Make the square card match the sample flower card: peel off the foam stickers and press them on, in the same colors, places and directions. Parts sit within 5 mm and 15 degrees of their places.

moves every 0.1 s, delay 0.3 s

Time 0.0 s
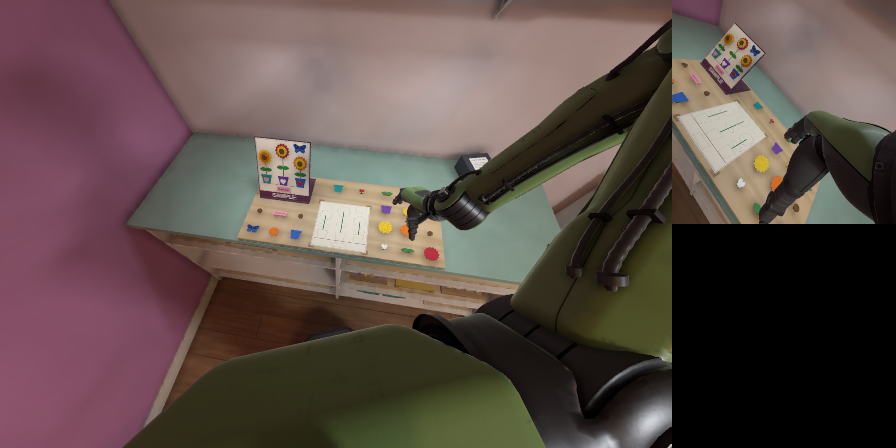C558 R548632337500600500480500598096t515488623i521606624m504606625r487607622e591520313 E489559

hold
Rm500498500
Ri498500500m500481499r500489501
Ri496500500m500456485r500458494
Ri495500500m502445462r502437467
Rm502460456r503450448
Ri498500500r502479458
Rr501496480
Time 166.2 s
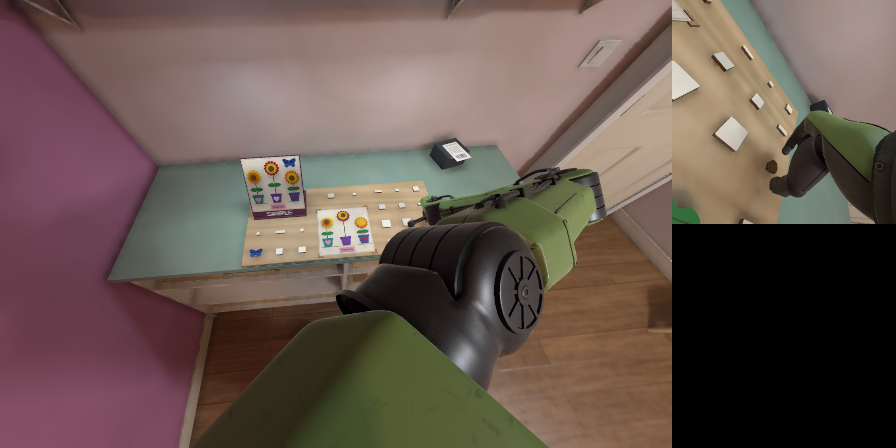C557 R591679376539592503499497600024t515520625i515574626m506543574r490540566e596575313 E454557

Rt502509497i502489496m500500497r500501498
R499500501t502513496i502484495r500500497
R499500501500500501500t502512497i502487496m500500497r500500497
Rt502513497i502486496m500500497r500500497
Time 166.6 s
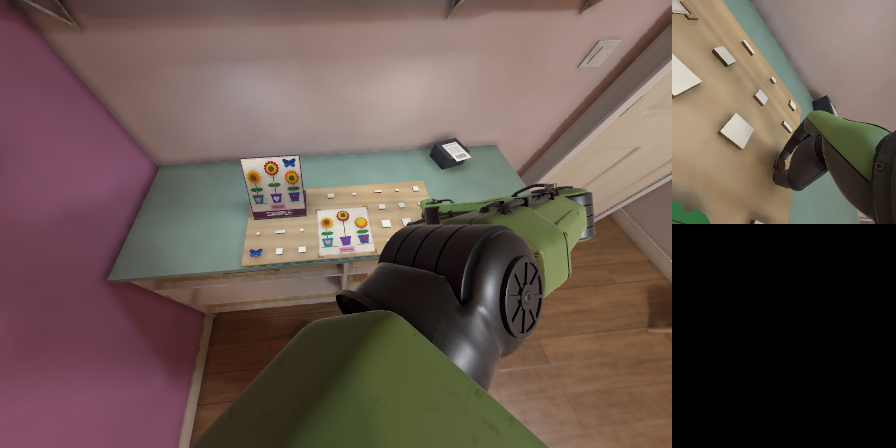C557 R591683376537593503501497600008t514531624i515563626m506543574r490540566e596581310 E454557

R499499500500500500500t503511497i502488497m500500497r500500497
Rt502513496i502486496m500500497r500500497
R499498500t502510497i502488496m500500497r500501497
R499497500500500499500t501506498i501493497m500500497r500501497
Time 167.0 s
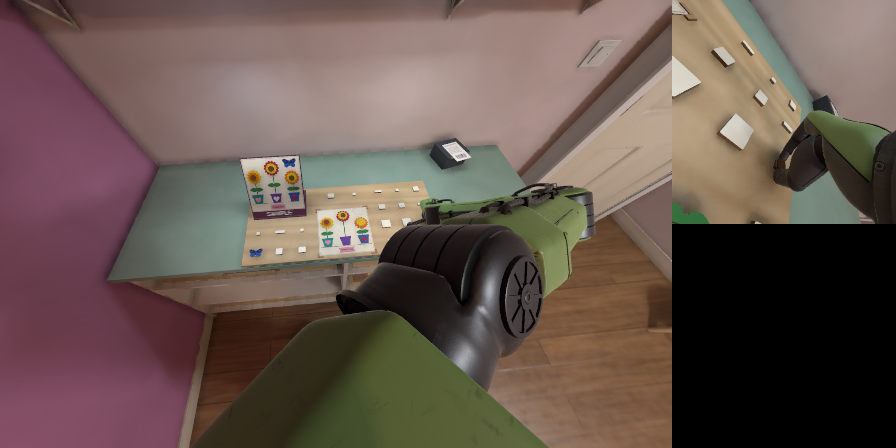C557 R591683376536593503501497600006t514532624i515561625m507544570r490540562e596581310 E454557

Rt501505499i501494498m500500497
R500498500i501495499m500501498r500501499
R500498500500499500500r500501500
R500498500500499499500t501507498r500501501
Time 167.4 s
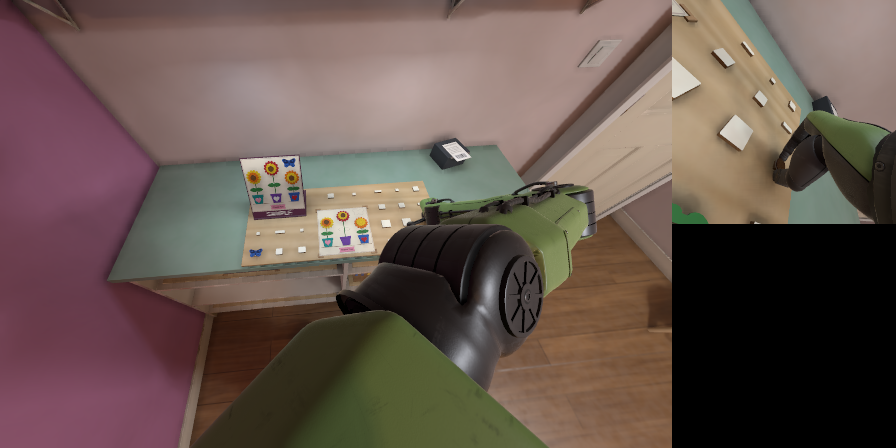C557 R590683376537593503501496600007t515531624i515561625m507544567r490541558e596581310 E454557

R500496500
R500492500500499498500
R500489499500498497500
R499489499499498496500
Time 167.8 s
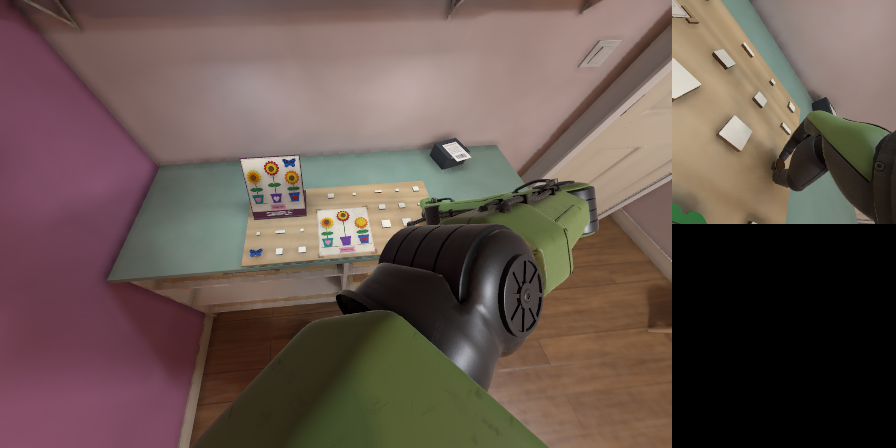C557 R590682376538593503500497600008t515531624i516562626m507545565r490542558e596580311 E454557

hold
R500498499500499499500
hold
R500500500500500500500
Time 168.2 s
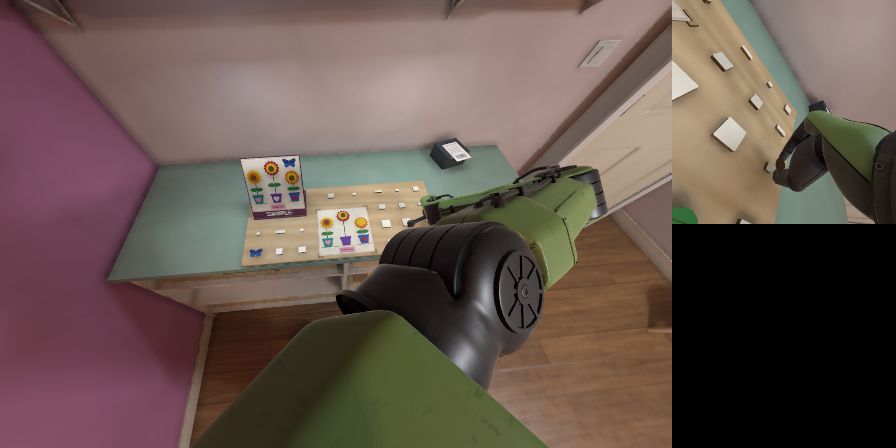C557 R590678376541591504498497600007t515531624i516562626m507545565r490542558e596574315 E454557

hold
R498499500t501505499m500500501
R492498499500499500500t501504499i500495498m500499502r500499501
R485497499500498499500
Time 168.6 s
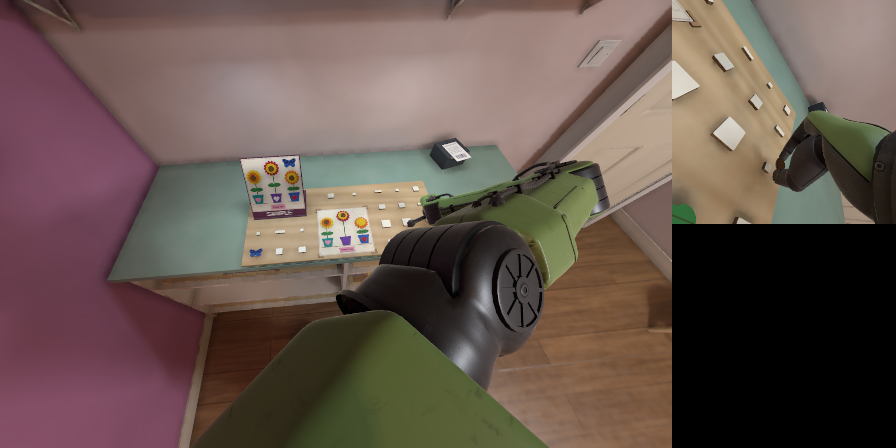C557 R590678376542591504497497600007t515531624i516562626m507545565r490542558e596573315 E454557

R475496499500497500500m500500502r500499502
R467496498500497501500
R458497498501497503500
R452498497501498506500
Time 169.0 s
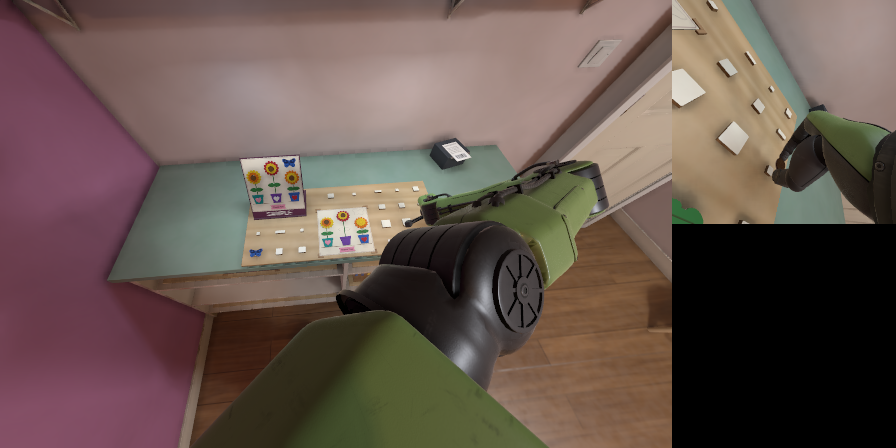C557 R587677376542590505496497600007t515531624i515562625m507544566r490542559e595573315 E454557

R449499497501499508500
R447500498501500509500
R447500498501501510500
R447499498501501510500t500504499i500496499m500500501
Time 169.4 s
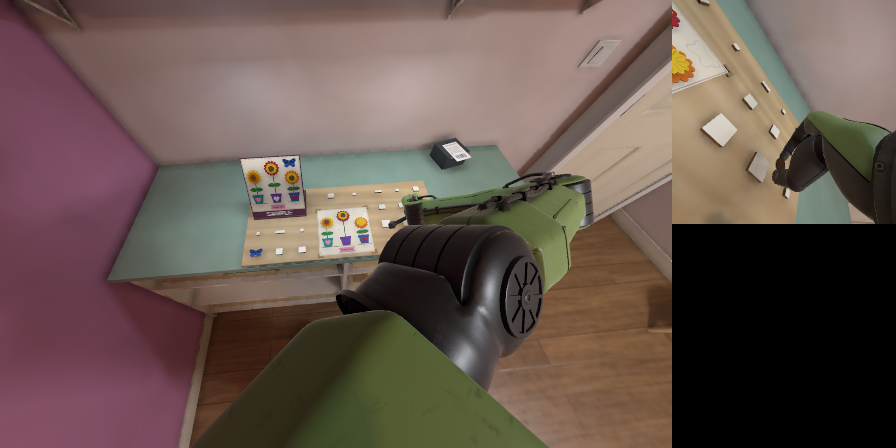C557 R570676375538592508492495600008t515531624i515562625m507544567r490541560e595580313 E454557

R448500499500501510500
R451501499500501510500
R460504499499502509500r500500501
R470507499498503507500
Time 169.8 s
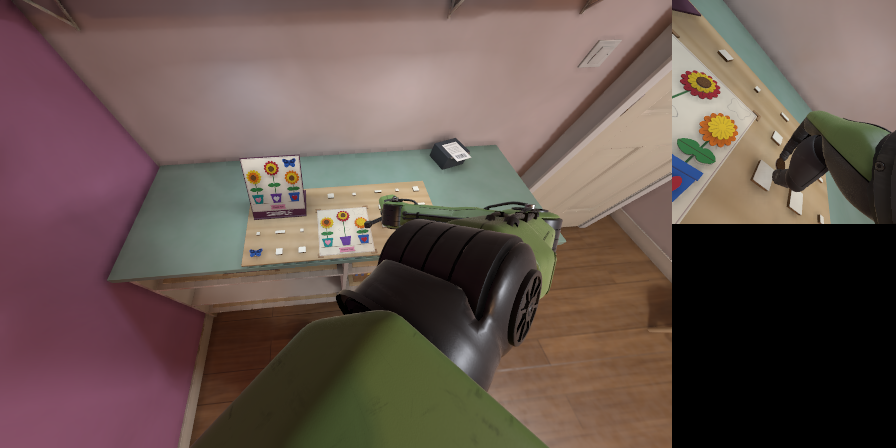C557 R547676374525596509494493600008t515531624i515562625m507544567r490541560e590595307 E454557

R481511499498503505500
R489511499498503504500
R495507500
R498502500
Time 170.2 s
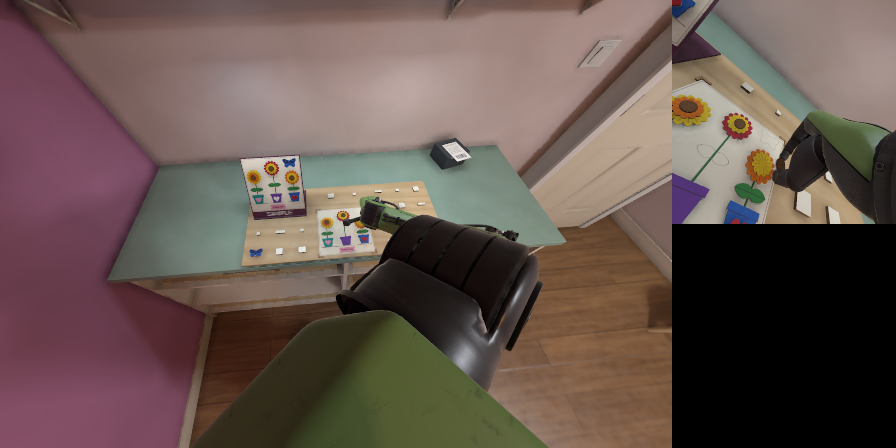C557 R528678374513599507498494600008t515531624i515562625m507544568r490541561e580609302 E454557

hold
hold
hold
R500500500
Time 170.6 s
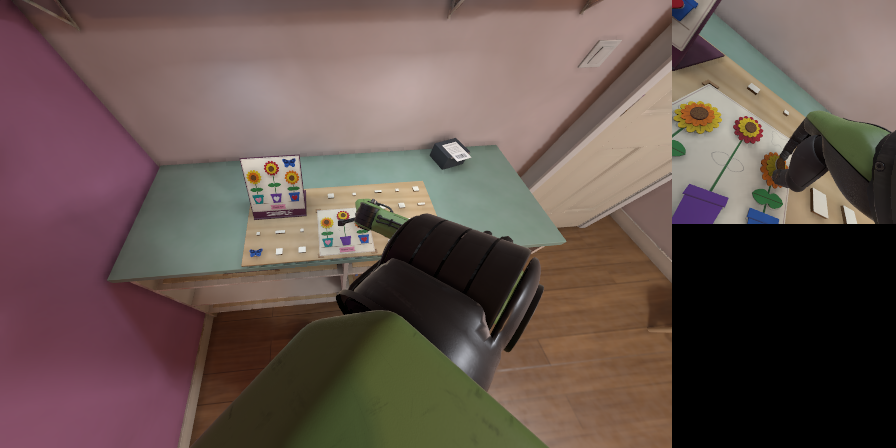C557 R525681373509599505501495600008t515531624i515562625m507544568r490541561e576613301 E454557

Rt500503500i501497500
R500501500500501500500t500501500i500499500
R501502500t500499500i500501500
Rt500498500i499502500
Rt500497500i500503500
Rt500496500i500504500
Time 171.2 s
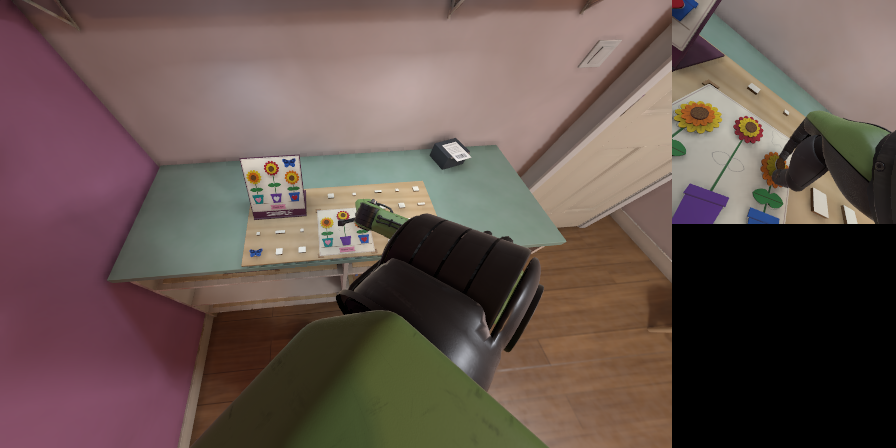C557 R525681373509599504501495600008t515530625i516562626m507544568r490541561e576613301 E454557

R499499499
R499494498500499499500m500500502r500499502
R500490496501499499500i500501500r500499504
R500492497i500501500
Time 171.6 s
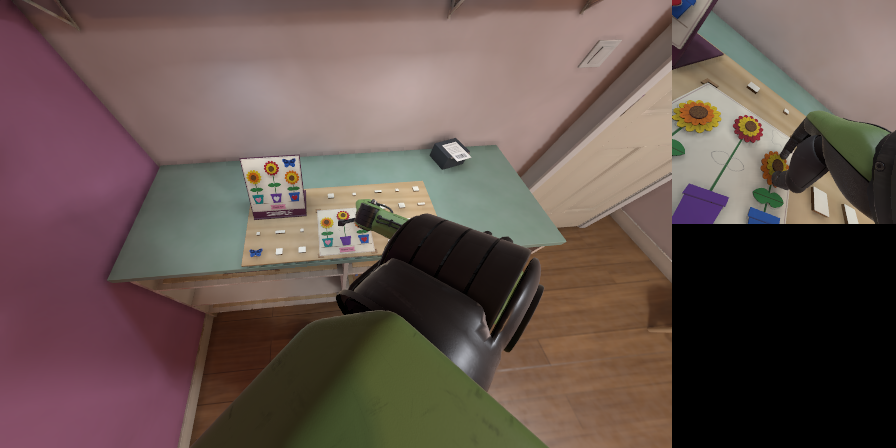C557 R525681373509599504502496600013t515527625i515565626m507544568r490541561e576613301 E454557

Rm499500502
Rm499500502r500500501
Rm500500502r500500501
R499500499500500499500m500500502
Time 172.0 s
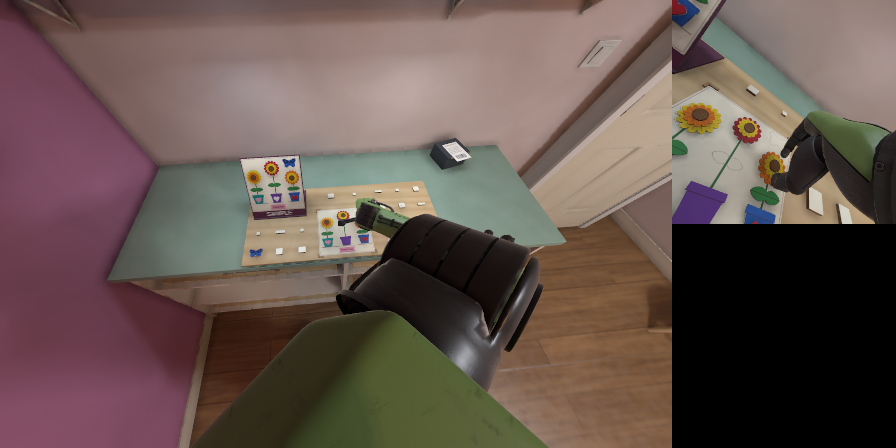C557 R525678372510599505501495600016t515525624i515568626m507544570r490540565e578612301 E454557

R499501496498500496500m500500502
R498502493495501492500
R497502492494501491500m500500501
R497502492493500492500
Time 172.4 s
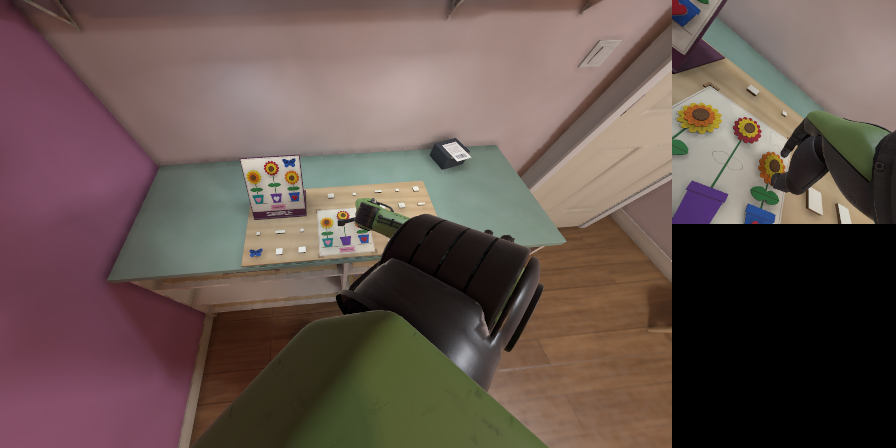C557 R525678372511599504500495600016t515525624i515568626m506544573r490540566e578612301 E454557

R498506494495500495500
R499510498497501499500
R500508500
hold
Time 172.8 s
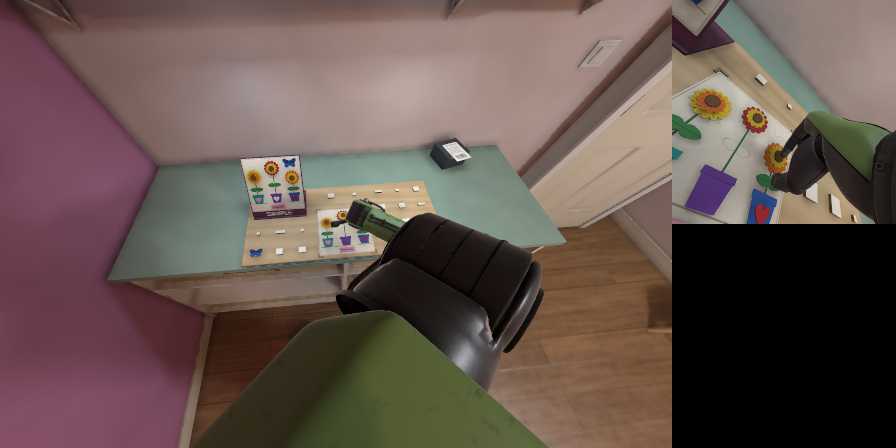C557 R525679368523597496501504600016t515525624i515568626m506544574r490540566e572616300 E454557

R501507499
hold
hold
R501503498e498498498
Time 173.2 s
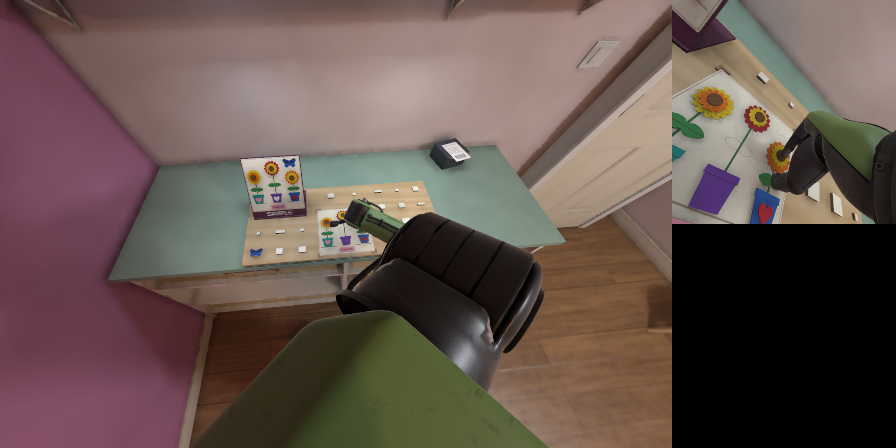C557 R524680369523597495502505600016t515525624i515568625m506544574r490540566e570618301 E454557

R501496498i501502501e498491498
R501486499i500501500e498484499
R500477500e499479500
R499472499i499499500e500477501
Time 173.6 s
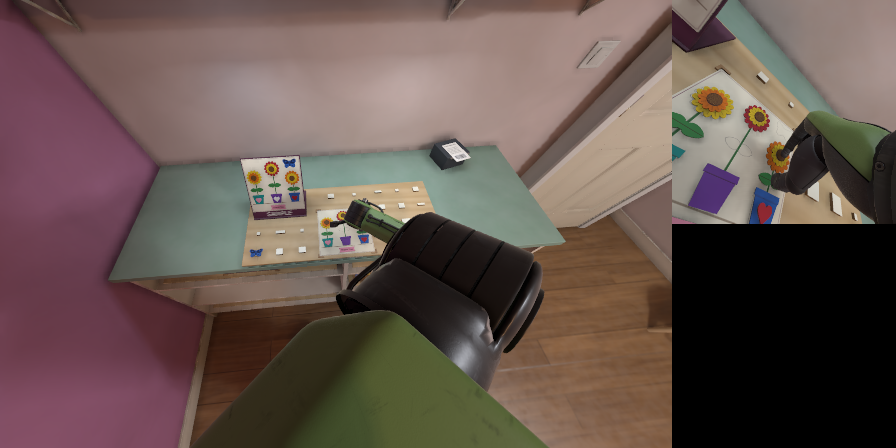C557 R525681368523597495502505600016t515525624i515568626m506544574r490540566e570618300 E454558

R499474499e500477501
R500475500e500477501
R501477501499500500500e500478501
R501477501e500478500
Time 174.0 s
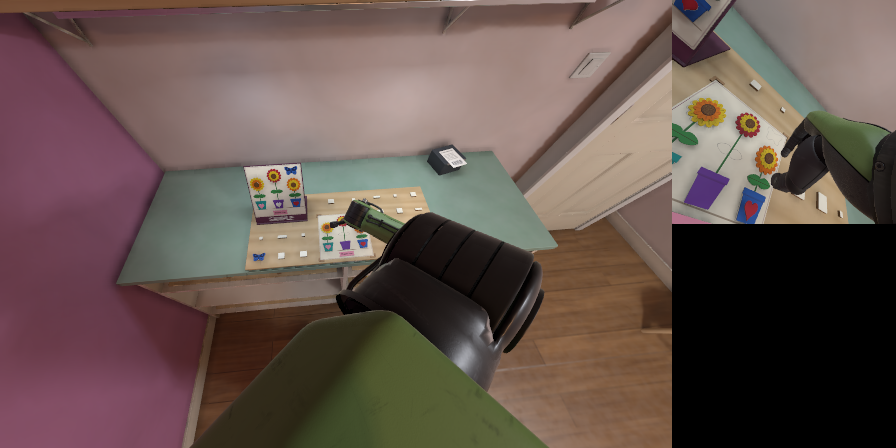C557 R525680368523597494502505600016t515525624i515569626m506544574r490540566e570619300 E454557

R500478500e500478500
R500479500e500478500
R500484500e498480499
R500491500e499488499
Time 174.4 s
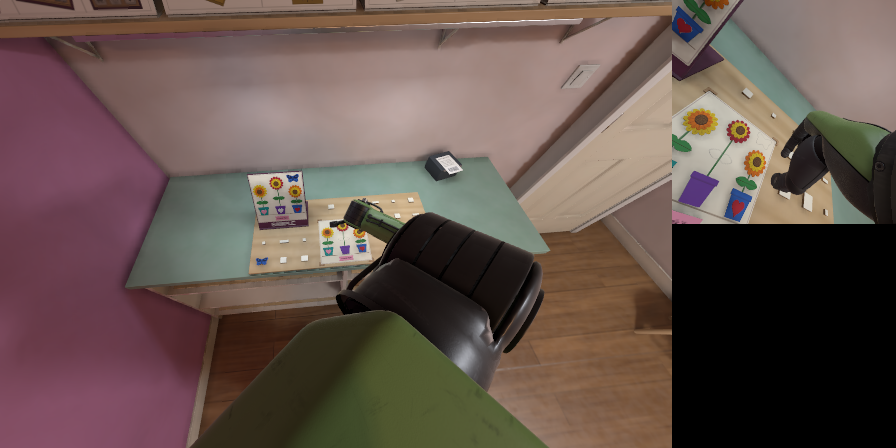C557 R525680368523597494502505600016t515525624i515569626m506544574r490540566e570619300 E454557

hold
hold
R506503498502497501500t500497500i500503500
R513506495503493502500
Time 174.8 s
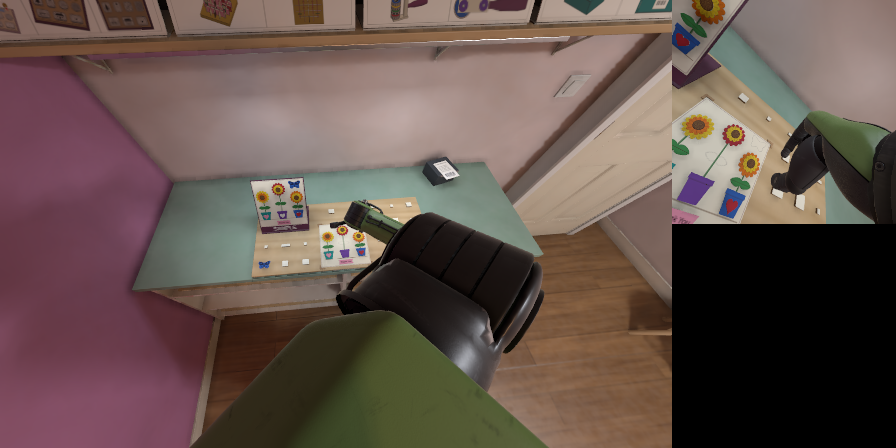C557 R525682368523597494502506600016t515525624i515568626m506544574r490540566e570618300 E454557

R520509492504490504500
R525511491504489505500
R528513491503488506500
R528514491501488507500
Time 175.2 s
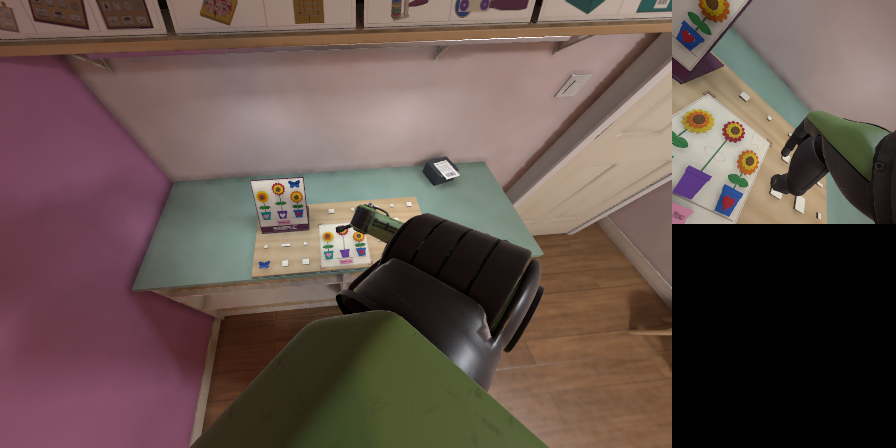C557 R529684367521598498495503600020t515523625i515571626m506544574r490540566e574616298 E454557

R529514491500489508500
R528513491498490509500
R528513491497492510500
R528514492497495511500
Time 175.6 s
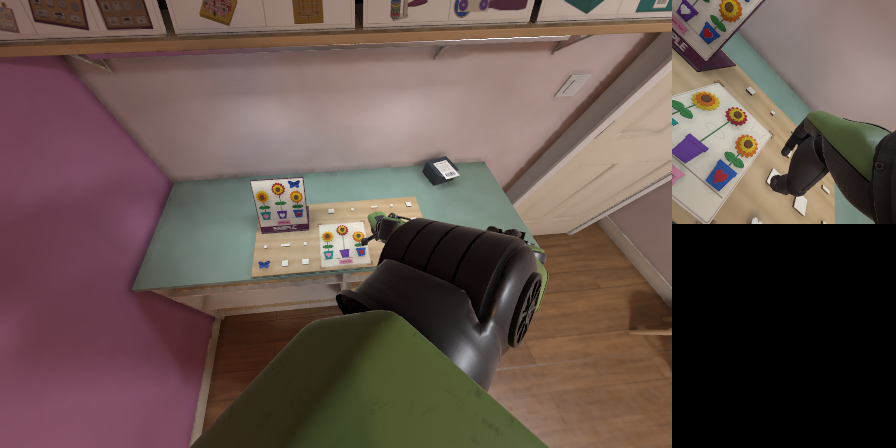C557 R540690364512599504478499597020t515522625i515571626m506544574r490540566e587604297 E454557

R529514493497498512500
R529514492496500513500
R530514492497503514500
R530515491497505515500
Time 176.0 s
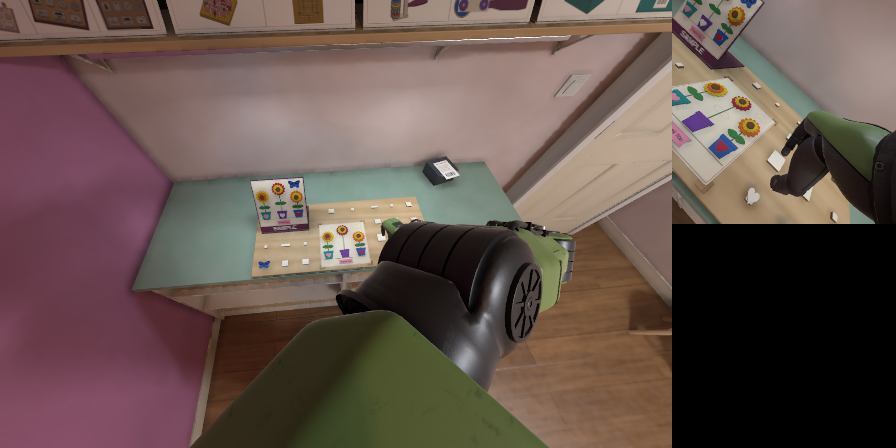C557 R552696360496600501468498595020t515522625i515571626m506544574r490540566e594596297 E454557

R529515492498508514500
R527515492498509513500
R522513493499509510500
R517511495499508507500
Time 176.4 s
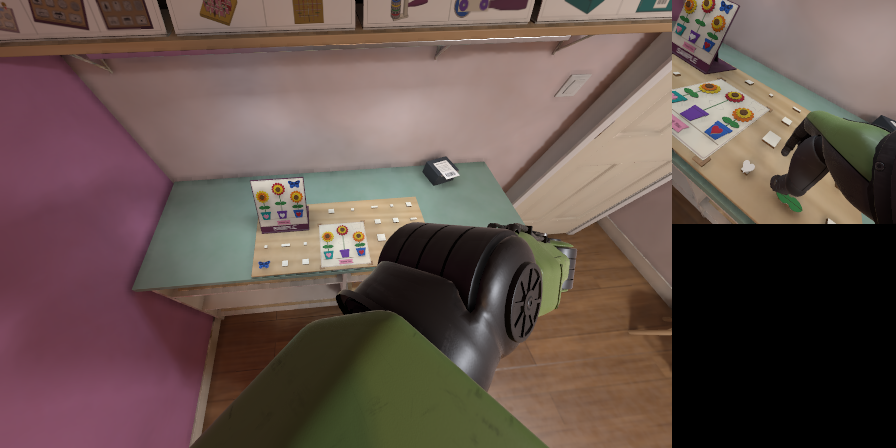C557 R564702356475597497474497596021t515522625i515571626m506544574r490540566e594597294 E454557

R509507497500505504500
hold
hold
hold
